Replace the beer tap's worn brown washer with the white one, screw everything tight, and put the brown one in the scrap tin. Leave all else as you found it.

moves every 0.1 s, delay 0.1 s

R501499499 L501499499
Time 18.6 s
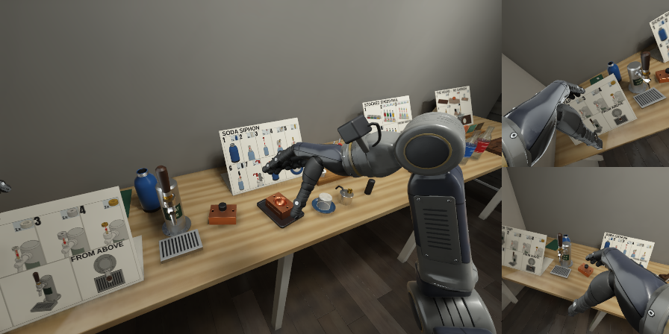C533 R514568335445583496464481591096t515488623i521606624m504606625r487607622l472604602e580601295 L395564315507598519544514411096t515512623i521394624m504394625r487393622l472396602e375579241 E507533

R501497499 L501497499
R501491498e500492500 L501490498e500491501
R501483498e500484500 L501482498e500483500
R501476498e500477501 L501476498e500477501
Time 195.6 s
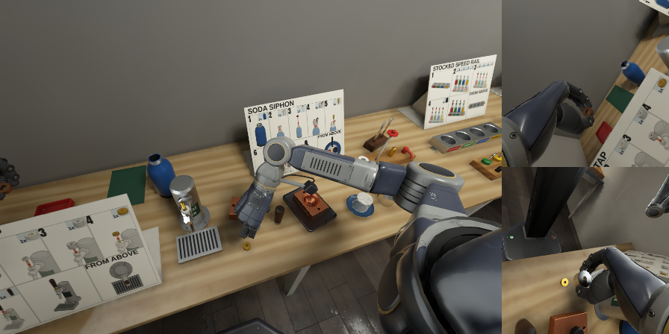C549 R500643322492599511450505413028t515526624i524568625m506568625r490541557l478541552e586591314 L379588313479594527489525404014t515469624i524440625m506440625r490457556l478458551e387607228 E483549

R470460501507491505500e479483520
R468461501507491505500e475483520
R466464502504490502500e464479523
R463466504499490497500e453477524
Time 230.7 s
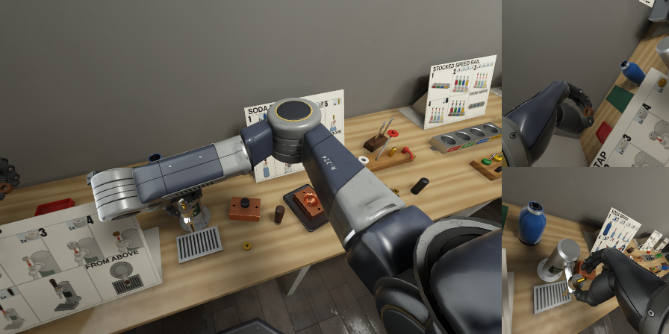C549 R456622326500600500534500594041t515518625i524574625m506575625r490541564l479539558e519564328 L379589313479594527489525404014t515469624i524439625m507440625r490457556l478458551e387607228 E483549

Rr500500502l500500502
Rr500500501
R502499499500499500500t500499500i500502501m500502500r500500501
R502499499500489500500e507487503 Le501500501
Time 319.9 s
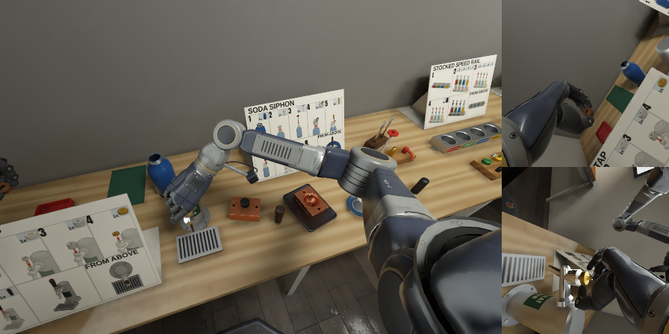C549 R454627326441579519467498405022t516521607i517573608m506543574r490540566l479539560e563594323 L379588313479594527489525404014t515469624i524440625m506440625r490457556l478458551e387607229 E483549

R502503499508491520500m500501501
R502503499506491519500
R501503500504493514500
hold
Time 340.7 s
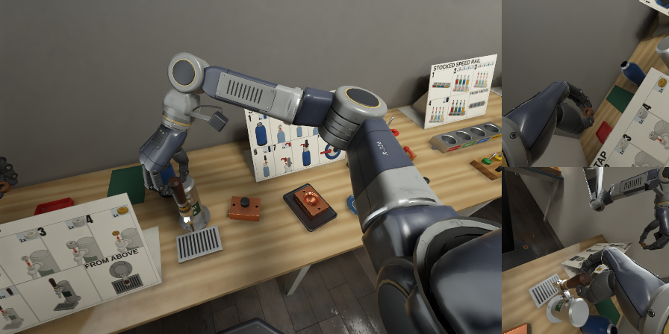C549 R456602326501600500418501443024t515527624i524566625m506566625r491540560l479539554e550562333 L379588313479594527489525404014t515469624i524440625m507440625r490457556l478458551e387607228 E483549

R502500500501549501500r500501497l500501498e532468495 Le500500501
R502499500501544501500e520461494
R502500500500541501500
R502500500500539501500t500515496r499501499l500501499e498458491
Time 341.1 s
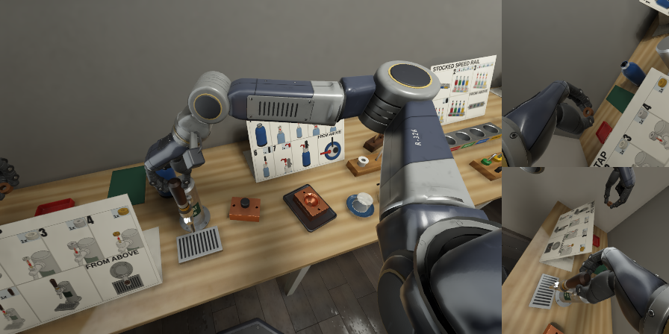C549 R456603326500600500400500500024t516527624i524566625m506566626r491541557l479540552e559551331 L379589313479594527489525404014t515469624i524440625m507440625r490457556l478458551e387607228 E483549

R502500500500538500500e490471494
R502500500501540500500e483495501
R502499500501543500500r500501499l500501499
R502499500500546500500
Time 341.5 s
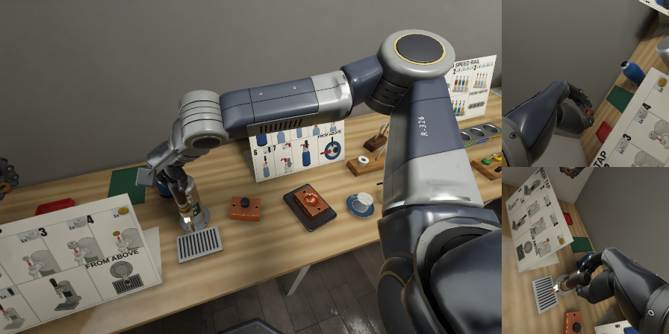C549 R456602326500600500422500563024t516527624i524566625m506565626r490542557l478541551e553539330 L379589313479594527489525404014t515469624i524440625m507440625r490457556l478458551e387607228 E483549

R502500500500550500500e453485495
R502499500501554500500 Lm500503499
R502499500501556500500e444496490
R502499500500552500500
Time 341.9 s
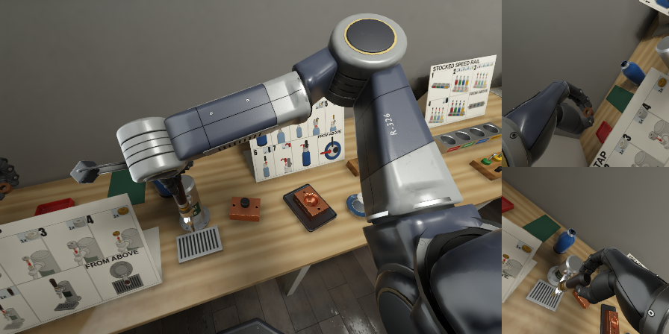C549 R456602326500600500490500599024t516526624i524565625m506565626r490542556l478542551e531535327 L379588313479594527489525404014t515469624i524440625m507440625r490457556l478458551e387607229 E483549

R502499500500543500500
R503499500501531499500t500510498i499496499m500495498r500501500e472505492
R503499499501516499500t500502500i500499500m500499500r500501500
R502499499500505500500t500499500i500502500m500501500r500499500
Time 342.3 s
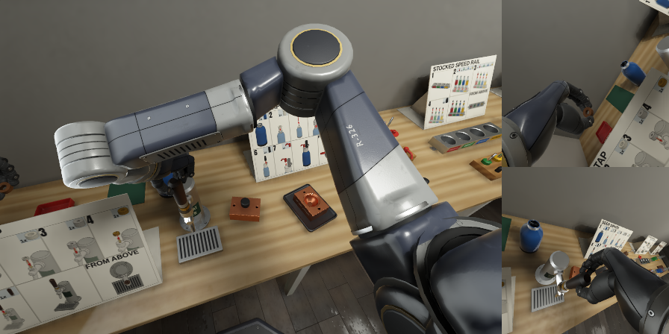C549 R456602326500600500535500594025t515525624i524565625m506565626r490543556l478542551e520537324 L379588313479594527489525404014t515469624i524440625m507440625r490457556l478458551e387607228 E483549

Rt501498500i500503500m500503500r500499500
Rt501497500i500504500m500504500
R502500499t500495500i500505500m500507500r500500501l500499501
Ri500504500r500498503l501497503
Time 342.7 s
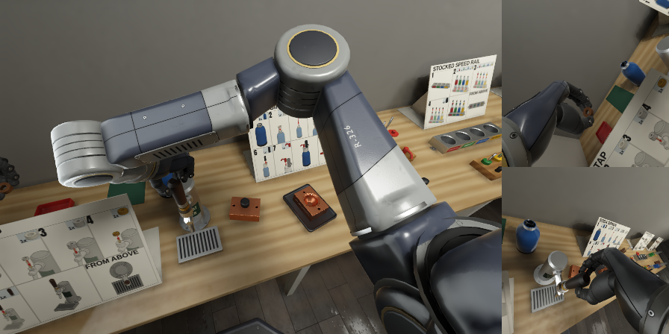C549 R456602326500600500537500593032t516522625i524569625m506569626r490542556l478542551e519537323 L379588313479594527489525404014t515469624i524440625m507440625r490457556l478458551e387607228 E483549

Rt500499500i500503500m500503499r500499506l500499504
R501499499500495500500r500499504l500499503
R501499499500483500500t500501500r500500503l500500505
R502499500500469500500r500500502e526493507
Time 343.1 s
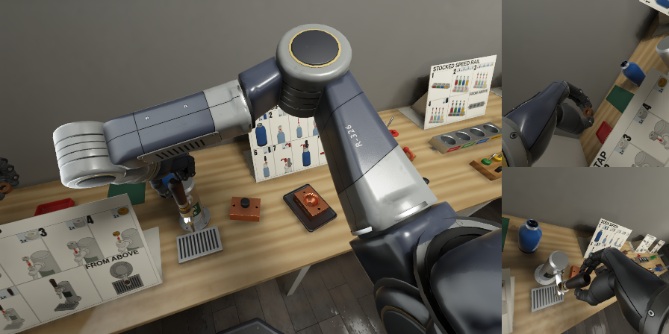C549 R456602326500600500526500597038t515520625i524573625m506573625r490540562l478539556e522537324 L379588313479594527489525404014t515469624i524440625m507440625r490457556l478458551e387607228 E483549

R502500500500456500500r500500502l501500504
R502500499500448501500r500500502e550498510
R502500499499445501500r500500502
R502499499499447500500r500500502e554510507
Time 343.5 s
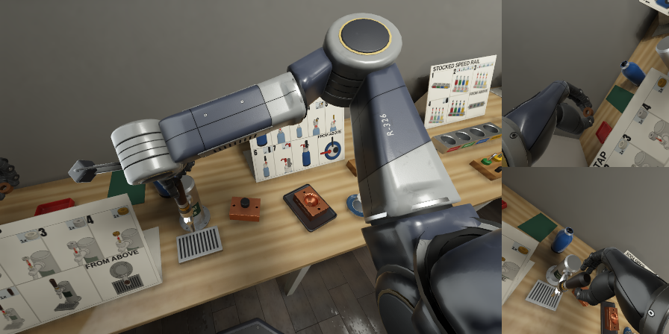C549 R456603326501600500464500593038t515520625i524573625m506573625r490540564l479539559e535535327 L379588313479594527489525404014t515469624i524440625m507440625r490457556l478458551e387607228 E483549

R501499499500452500500
R501499499500455501500e537518503
R501499499499458501500
R501499500499460501500
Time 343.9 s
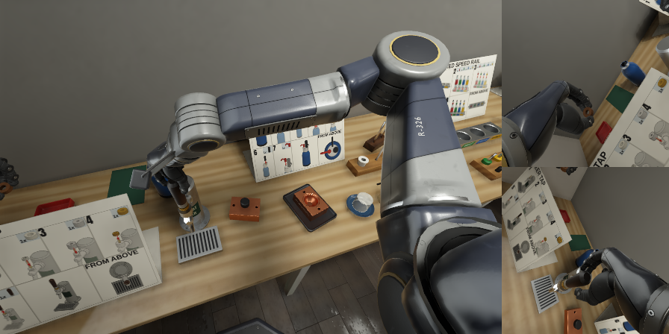C549 R456602326501600500408501540038t515520625i524573625m506573625r490540566l479539560e557543330 L379588313479594527489525404014t515469624i524440625m507440625r490457556l478458551e387607228 E483549

R501500500499460501500
R501500500500459501500
R501500499500458500500
R501500499500456500500
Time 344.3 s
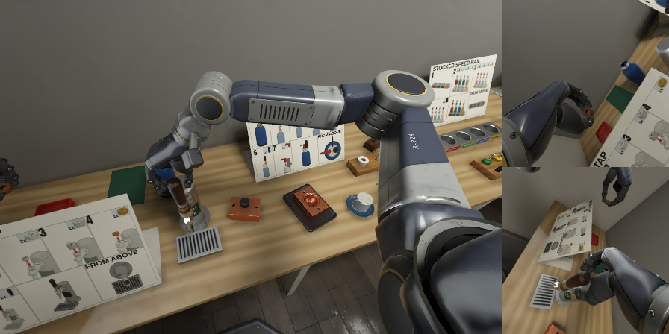C549 R456602326501600500402501480038t515520625i524573625m506573625r490540566l479539560e558558332 L379588313479594527489525404014t515469624i524440625m507440625r490457556l478458551e387607228 E483549

R501499499500450500500
R501499499500446500500e454511502
R501500499500445500500
R501499499500448500500t500506500i500494500m501494500e447495495
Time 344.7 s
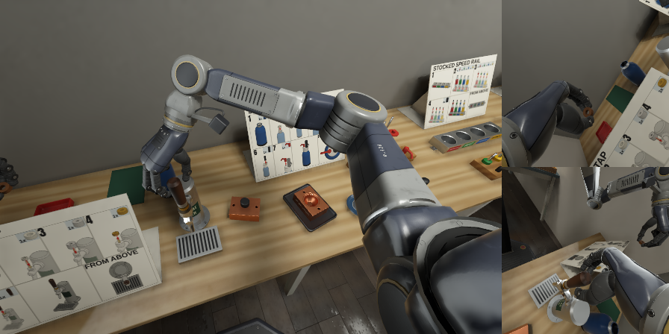C549 R456602326500600500445500417038t515520625i524573625m506573625r490540566l479539560e540564332 L379588313479594527489525404014t515469624i524440625m507440625r490457556l478458551e386606228 E483549

R501499498500456500500i500490500m501490500
R501499499501468500500t500505500i500495500m500495500
R502500499501484499500t500505500i500496500m500498500
R503499500501495499500t500506498i499498499m500498499
